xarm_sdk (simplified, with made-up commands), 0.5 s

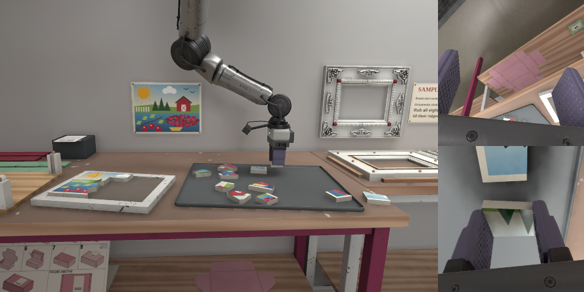R -250 -218 48, 0 0 -100, -69 -72 0, 42. L 524 -63 275, 0 0 -100, 0 -100 0, 94. Base. Camera 530 309 292, -68 -70 -21, -71 70 1
right.set_servo_cartesian([-249.6, -217.5, 48.1, 180.0, 0.0, -43.9])
right.set_gripper_position(381)
left.set_servo_cartesian([524.4, -63.5, 275.3, -180.0, 0.0, 0.0])
left.set_gripper_position(850)
base.move(0.0, 0.0, 0.0)

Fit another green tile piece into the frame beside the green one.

right.set_servo_cartesian([-139.4, -269.9, 65.8, 179.9, 0.0, -25.6])
right.set_gripper_position(366)
left.set_servo_cartesian([525.0, -63.9, 275.7, -180.0, 0.0, 0.0])
base.move(0.1, 0.0, 0.0)
